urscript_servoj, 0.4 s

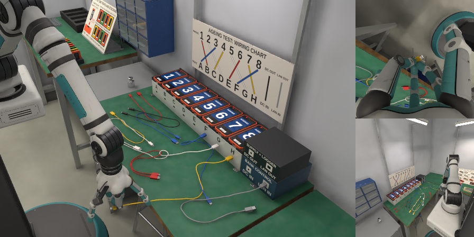R joints 67 43 102 0 35 -147, 264 -489 73, 0 1 -100, 18 98 1, 2, tips 0 -7 144, 89 -29 145, 6 8 145, -6 6 144, -89 -29 145. Torso joints 737. Base. Camera 83 -1174 861, 42 71 -57, 86 -51 -1
servoj([1.1765, 0.7492, 1.7886, 0.0028, 0.6082, -2.5676])
rq_move(252)
set_thumb([0.000, -0.007, 0.144])
set_index([0.089, -0.029, 0.145])
set_middle([0.006, 0.008, 0.145])
set_ring([-0.006, 0.006, 0.144])
set_little([-0.089, -0.029, 0.145])
set_torso([0.737])
set_base([0.000, 0.000, 0.0000])

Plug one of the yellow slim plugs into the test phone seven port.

servoj([1.3052, 0.7083, 1.8671, -0.0004, 0.5652, -2.6853])
rq_move(255)
set_thumb([0.000, 0.001, 0.139])
set_middle([0.001, 0.002, 0.140])
set_ring([-0.001, 0.001, 0.139])
set_little([-0.089, -0.029, 0.146])
set_base([0.000, 0.000, -0.0001])
